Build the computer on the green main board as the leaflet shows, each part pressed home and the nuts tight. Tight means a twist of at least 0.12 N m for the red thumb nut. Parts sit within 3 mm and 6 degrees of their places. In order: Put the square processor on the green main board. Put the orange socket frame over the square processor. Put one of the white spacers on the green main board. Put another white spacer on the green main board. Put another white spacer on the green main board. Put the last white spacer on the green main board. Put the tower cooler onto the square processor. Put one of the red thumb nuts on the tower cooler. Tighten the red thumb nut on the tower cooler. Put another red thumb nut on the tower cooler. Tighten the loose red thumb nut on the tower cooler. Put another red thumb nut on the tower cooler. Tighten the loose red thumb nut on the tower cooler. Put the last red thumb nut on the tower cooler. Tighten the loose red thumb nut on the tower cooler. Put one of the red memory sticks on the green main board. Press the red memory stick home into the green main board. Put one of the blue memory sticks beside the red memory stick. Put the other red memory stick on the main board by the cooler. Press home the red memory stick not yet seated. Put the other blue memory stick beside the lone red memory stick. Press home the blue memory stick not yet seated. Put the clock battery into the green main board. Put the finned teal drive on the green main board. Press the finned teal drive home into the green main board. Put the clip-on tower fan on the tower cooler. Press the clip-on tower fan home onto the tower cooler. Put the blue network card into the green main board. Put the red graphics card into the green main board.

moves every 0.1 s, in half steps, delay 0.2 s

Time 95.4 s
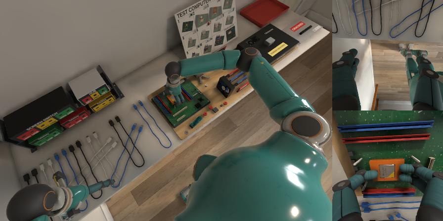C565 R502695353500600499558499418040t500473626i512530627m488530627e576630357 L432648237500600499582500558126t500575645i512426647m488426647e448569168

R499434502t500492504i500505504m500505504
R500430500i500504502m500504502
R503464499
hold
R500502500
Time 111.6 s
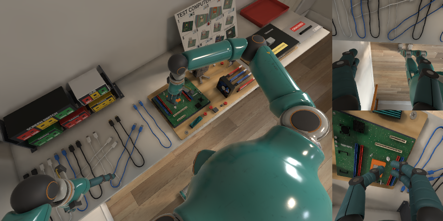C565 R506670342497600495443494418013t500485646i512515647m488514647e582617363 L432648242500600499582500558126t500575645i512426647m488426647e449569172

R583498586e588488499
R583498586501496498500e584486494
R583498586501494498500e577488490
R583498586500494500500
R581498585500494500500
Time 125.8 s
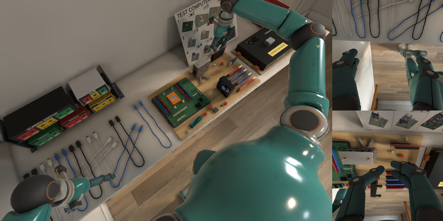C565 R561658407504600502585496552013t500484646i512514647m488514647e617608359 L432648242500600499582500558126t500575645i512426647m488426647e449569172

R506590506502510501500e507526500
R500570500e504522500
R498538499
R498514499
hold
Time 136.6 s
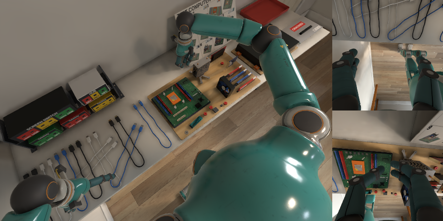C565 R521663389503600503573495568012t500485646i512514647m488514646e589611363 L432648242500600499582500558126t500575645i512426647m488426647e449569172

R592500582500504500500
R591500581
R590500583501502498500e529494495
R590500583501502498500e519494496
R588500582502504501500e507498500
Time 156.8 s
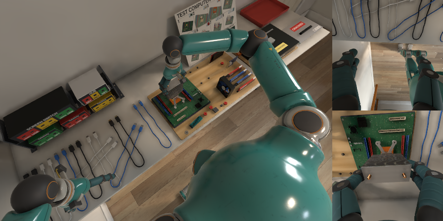C565 R501664353500600499418499442084t500447645i512548647m488548647e576614362 L432648242500600499582500558126t500575645i512426647m488426647e449569172

R500508500
R500508500
R500510500
R500510500
R500508500
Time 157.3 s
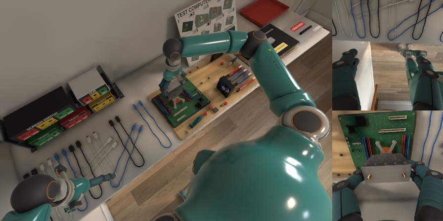C565 R501667353499600498418499442084t500447645i512548647m488548647e576615362 L432648242500600499582500558126t500575645i512426647m488426647e449569172

R501508498
R501506498
R500502500
hold
hold
R500498500
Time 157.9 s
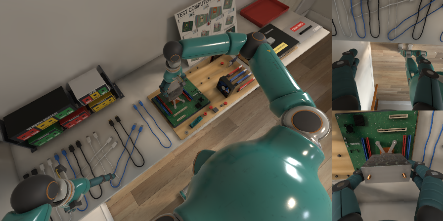C565 R501669353500600498418499442084t500447645i512548647m488548647e576616362 L432648242500600499582500558126t500575645i512426647m488426647e449569172

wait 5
R500498500
hold
R500500500t500522499i500483499m500482499
Rt500507500i500495500m500495500
Rt500499500i500501500m500501500
Rt500498500i500502500m500502500
Rt500497500i500503500m500503500
Rt500496500i500504500m500504500
Rt500494500i500507500m500507500
Rt500496500
Rt500499500
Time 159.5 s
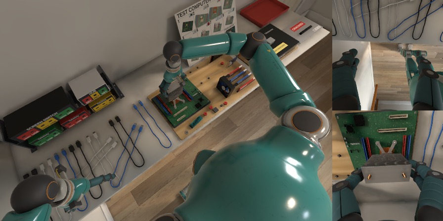C565 R501669353500600499418499442095t500442645i512554647m488554647e576616362 L432648242500600499582500558126t500575645i512426647m488426647e449569172

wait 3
R500498500
R500492500
R500480500
R500458500
R502438501t500508500i500496500m500495500
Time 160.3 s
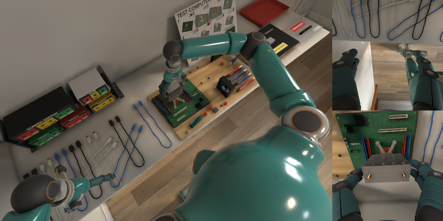C565 R501668353500600499418499442100t500441645i512558647m488558647e576615362 L432648242500600499582500558126t500575645i512426647m488426647e449569172

R505426503t500515500i500489500m500488500
R516432512t500513500i500489500m500488500
R546466536i500489500m500488500
R576504560i500488500m500488500
R591524570499500502500t500502500i500488500m500488500e595506508
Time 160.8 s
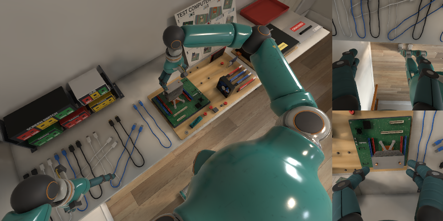C565 R504652355499600499418499442077t500454645i512548647m488547647e579608362 L432648242500600499582500558126t500575645i512426647m488426647e449569172

R591528570t500505500i500488500m500488500
R589530568t500508500i500488500m500488500
R588530567500500500500t500512500i500488500m500488500
R588530570t500512500i500488500m500488500
R590530571t500512500i500487500m500488500
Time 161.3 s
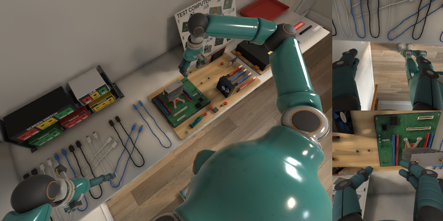C565 R528658373498600498418498442053t500460645i512531647m488530647e604611362 L432648242500600499582500558126t500575645i512426647m488426647e449569172

R589528568499500502500t500512500i500494500m500495500e566498482
R589528568t500512500i500494500m500495500e559496481
R586528569t500501500i500498500e546500484
R588530570t500510497i500488497m500488497e541502484
R591532570500500500500t500504500i500498500m500498500
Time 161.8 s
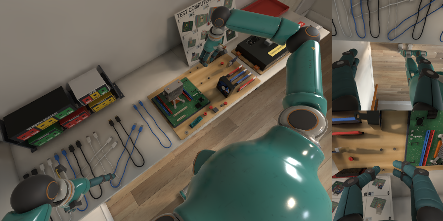C565 R551666392497600498418496442023t500478645i512518647m488518647e620611358 L432648242500600499582500558126t500575645i512426647m488426647e449569172

R588530567t500510497i500493497m500493497
R584536565502500501500t500519492i500487494m500487494
R572542558502500501500t500501500i500500499m500501500
R542542534t500494504i500507503m500508503
R512534510m500511504
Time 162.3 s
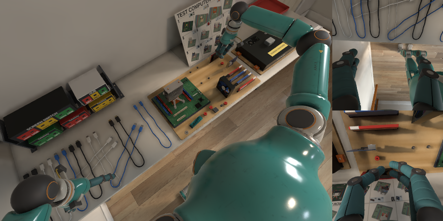C565 R575675411496600497418495443000t500493640i512506643m488506643e626614356 L432648242500600499582500558126t500575645i512426647m488426647e449569172

R500518500
hold
Rt500499500
hold
hold
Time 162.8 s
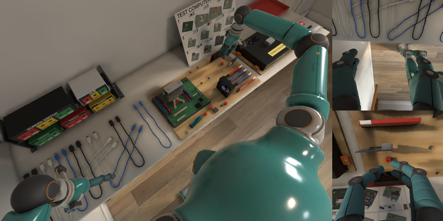C565 R578681414496600498418496442016t500483646i512516647m488516646e626616356 L432648242500600499582500558126t500575645i512426647m488426647e449569172

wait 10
R498526499497500501500
R498552499
R498566499
R500558500
R500540500e497512501
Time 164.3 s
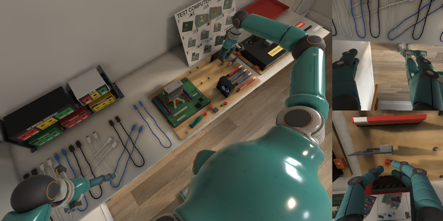C565 R578690413496600496418495443016t500483646i512516647m488516646e625620356 L432648242500600499582500558126t500575645i512426647m488426647e449569172

R500518500e496498502
R500504500e500498500
hold
hold
Rt500504500i500495500m500496500
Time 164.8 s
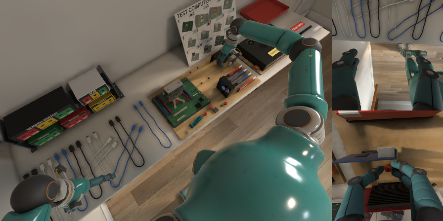C565 R578695413496600497418495443016t500483645i512516647m488516646e624621357 L432648242500600499582500558126t500575645i512426647m488426647e449569172

Rt500505500
Rt500505500i500494500m500495500
Rt500506500i500494500m500495500
Rt500502499i500499499m500499500
Rt500505498i500497498m500498499
Rt500506497i500497498m500497498
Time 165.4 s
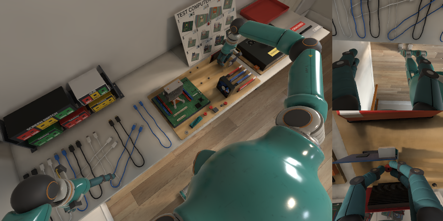C565 R578695413496600497418495443009t500486647i512511648m488512647e625621357 L432648242500600499582500558126t500575645i512426647m488426647e449569172

Ri500496499
hold
hold
hold
hold
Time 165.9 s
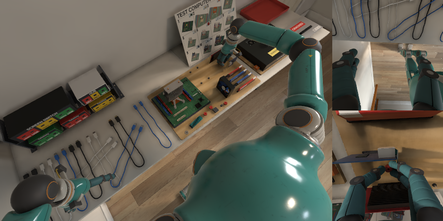C565 R578695413496600497418495443008t500487646i512511647m488512646e625621357 L432648242500600499582500558126t500575645i512426647m488426647e449569172

R500498500
R500492500
R500486500
R497480498
R484472480
R467468458500498500500
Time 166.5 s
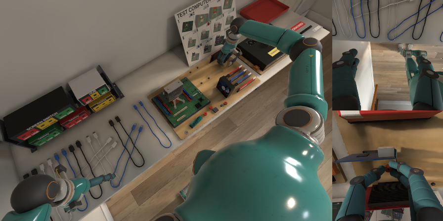C565 R578694413496600497418495443008t500487646i512511647m488512646e625620356 L432648242500600499582500558126t500575645i512426647m488426647e449569172

R447474433
R431482414500496500500
R424486407501496503500
R422486406501496503500e493490503
R425486405499496502500e480492509
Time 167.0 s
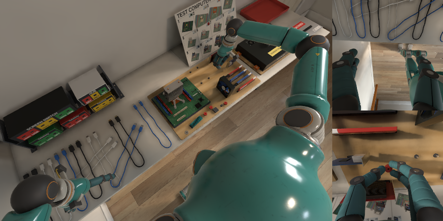C565 R565687397496600497420495441008t500487646i512511647m488512646e628617355 L432648242500600499582500558126t500575645i512426647m488426647e449569172

R425486405500496500500
R424486407502496501500
R424488407501496503500
R423486404499496502500
R423486404499496502500
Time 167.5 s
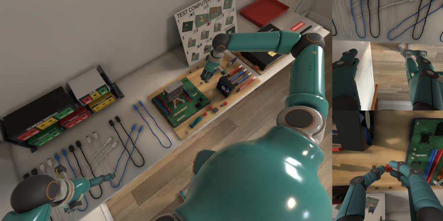C565 R545683371495600499422495438008t500487646i512511647m488512646e620617358 L432648242500600499582500558126t500575645i512426647m488426647e449569172

R424486407499496502500i500495498e422510519
R424490411500496500500e416508517
R424500440
R429510474502498501500
R450514504
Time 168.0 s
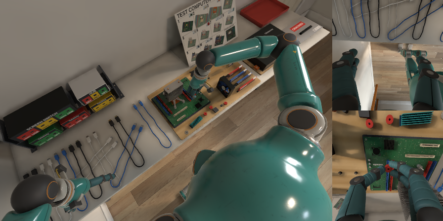C565 R524680347494600499424495435008t500487646i512511647m488512646e598621363 L432648242500600499582500558126t500575645i512426647m488426647e449569172

R474512514499498502500
R490508512
hold
hold
hold
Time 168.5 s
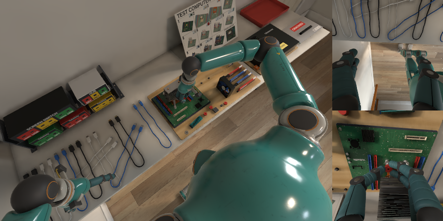C565 R515683347494600499425495434008t500487646i512511647m488512646e592624363 L432648242500600499582500558126t500575645i512426647m488426647e449569172

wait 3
R502500501
R502502501
R500504500498502499500
R500506500
R500508500
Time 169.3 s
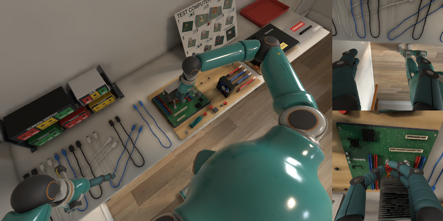C565 R515683347494600498425494434008t500487646i512511647m488512646e592624363 L432648242500600499582500558126t500575645i512426647m488426647e449569172

R500508500
R500510500
R500512500
R500512500
R500512500
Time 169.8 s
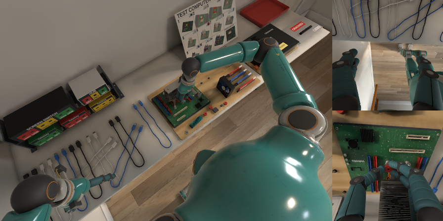C565 R515686347494600498424494435008t500487646i512511647m488512646e592625363 L432648242500600499582500558126t500575645i512426647m488426647e449569172

R501512498
R501510498
R500506500
hold
R500500500
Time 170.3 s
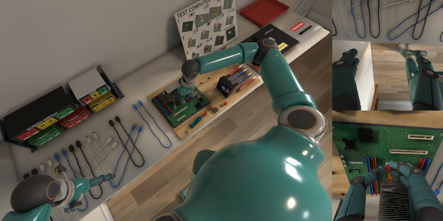C565 R515688347494600498424494435007t500487645i512510647m488512646e592626363 L432648242500600499582500558126t500575645i512426647m488426647e449569172

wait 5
R500502500500512500500
R501502498500526500500
R501502498500532500500
R501502498500532500500
R500502500500520500500
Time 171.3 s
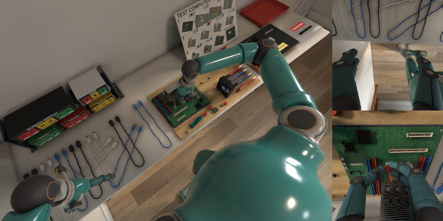C565 R515688347494600499417494444007t500487645i512510647m488512646e592627363 L432648242500600499582500558126t500575645i512426647m488426647e449569172

hold
hold
Rt500503499i500497499
R500500500502496501500t500501500i500499500m500499500
R498498499504484512500t500499500i500501500m500501500
R499496497507470526500t500498500i500502500m500502500
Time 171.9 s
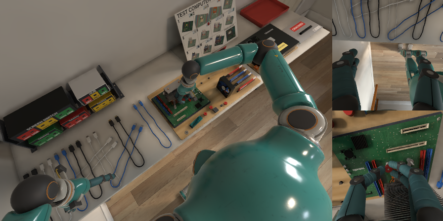C565 R515688347494600500411494455008t500487645i512510647m488512646e592627363 L432648242500600499582500558126t500575645i512426647m488426647e449569172

R502496497511458535500t500497500i500504500m500504500
R504498498511454538500t500497499i500505500m500505500
R506500499510456537500t500496499i500507500
R507500500508462531500t500496499m500503500
R504500500507478519500
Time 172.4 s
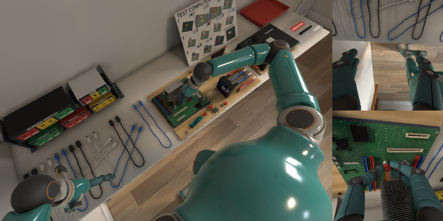C565 R515687347467594501434478428017t500482646i512514647m488516646e609628361 L432648242500600499582500558126t500575645i512426647m488426647e449569172

Rt500499500
Rt500501500
hold
hold
hold
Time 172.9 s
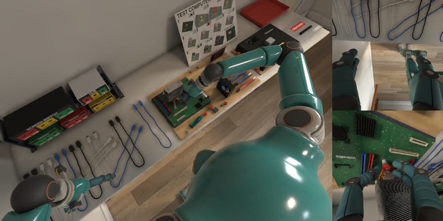C565 R516687347456590500447474419022t500480645i512519647m488519646e614628360 L432648242500600499582500558126t500575645i512426647m488426647e449569172

hold
R499500497499500502500
R500500493
R499500490
R500500488
R500500488t500501500
R501502487
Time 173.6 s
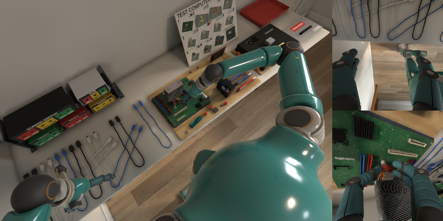C565 R516687345456590499447474419023t500478645i512519647m488519646e615628360 L432648242500600499582500558126t500575645i512426647m488426647e449569172

R500502486t500503500
R500500486t500504500
R497500486t500505499
R493500489
R490500489t500506499
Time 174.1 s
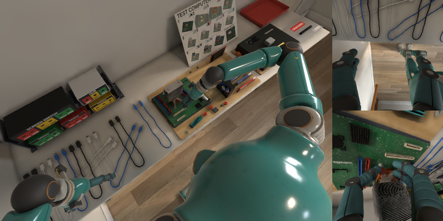C565 R516687342456590500447474419025t500477646i512519647m488519646e614628360 L432648242500600499582500558126t500575645i512426647m488426647e449569172

R488498490
R486498491t500505499
R486498496
R485500498t500502499
R486500500t500500499
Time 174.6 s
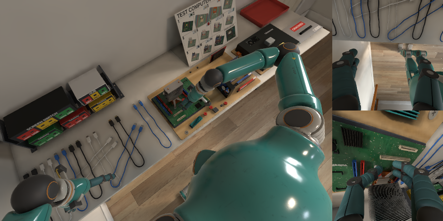C565 R514687339456590499447474419019t500482645i512519647m488519646e611630360 L432648242500600499582500558126t500575645i512426647m488426647e449569172

R487500499t500499500
R489500502t500498500
R490500505t500497501
R492500509t500496501
R492500509
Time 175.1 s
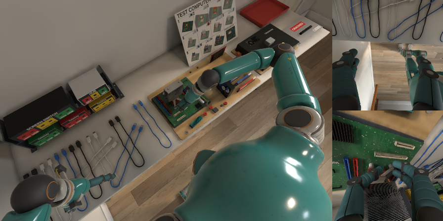C565 R511687339456590499447473419018t500484644i512519647m488519646e608631361 L432648242500600499582500558126t500575645i512426647m488426647e449569172

R491500511t500495501
R492500512t500494502e496492502
R499500513t500494502
R503502514t500494502
R505502515498500499500t500493502
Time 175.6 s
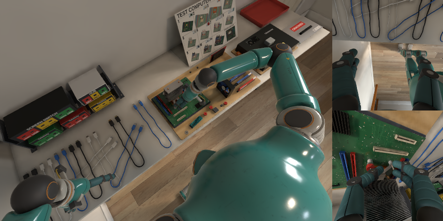C565 R509686341456590499447473419019t500483644i512519647m488519646e607630361 L432648242500600499582500558126t500575645i512426647m488426647e449569172

R506502516t500492502
R509504515
R511504512t500491502
R515506510t500490503
R516506508t500490503
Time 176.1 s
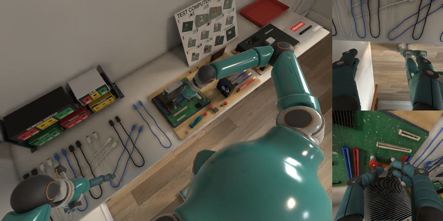C565 R509686344456590499448473419019t500483645i512519647m488519646e608629361 L432648242501600499582500558126t500575645i512426647m488426647e449569172

R517508506
R519510503t500491502
R517506496t500496500
R512502496t500500499
R509500496t500506499
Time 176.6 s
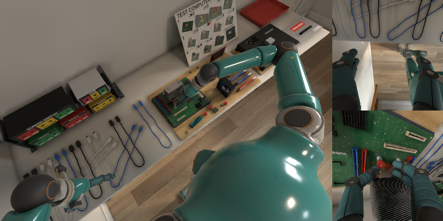C565 R512687346456590499447473419029t500473647i512519647m488519646e612628361 L432648242500600499582500558126t500575645i512426647m488426647e449569172

R510500495t500507498
R510500492t500508498
R508500488t500508498
R504500486t500508498
R501500487t500508498
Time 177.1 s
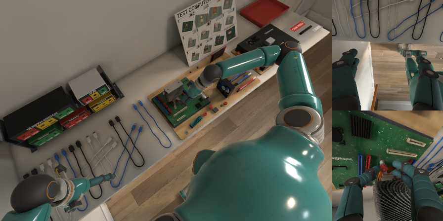C565 R515687345456590499447473419026t500476646i512519647m488519646e614628360 L432648242500600499582500558126t500575645i512426647m488426647e449569172

R500500486
R498500485t500508498
R495500485t500508498
R490498489
R486498491
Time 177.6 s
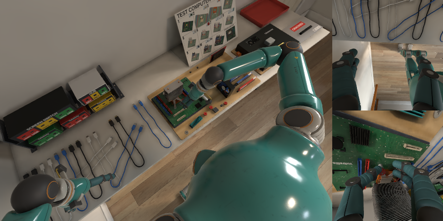C565 R516687342456590499447473420022t500480645i512519647m488519646e614628360 L432648242500600499582500558126t500575645i512426647m488426647e449569172

R486498491t500503499
R487500494t500501500
R488500497t500499501
R489500498t500496501
R488500500t500495501
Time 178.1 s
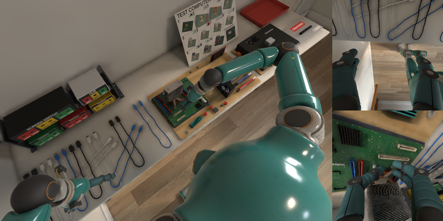C565 R513687339456590499447473419017t500485644i512519647m488519646e610629361 L432648242500600499582500558126t500575645i512426647m488426647e449569172

R488500500t500495501
R489500502t500495501
R490500508t500495501
R492500512
R494500513t500494502
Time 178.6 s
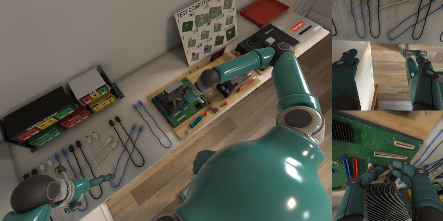C565 R511687339456590498447473419020t500482645i512519647m488519646e608630361 L432648242500600499582500558126t500575645i512426647m488426647e449569172

R495500516
R495500516t500493502
R500502514
R505502515t500492502
R506502516
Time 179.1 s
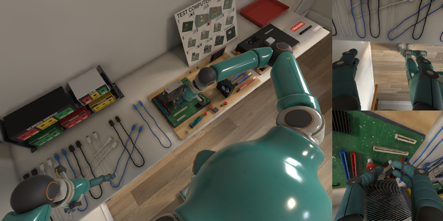C565 R509686342456590498448473419020t500482645i512519647m488519646e607630361 L432648242500600499582500558126t500575645i512426647m488426647e449569172

R509504515
R513506513t500492502
R515508510t500491502
R516508508
R517508506
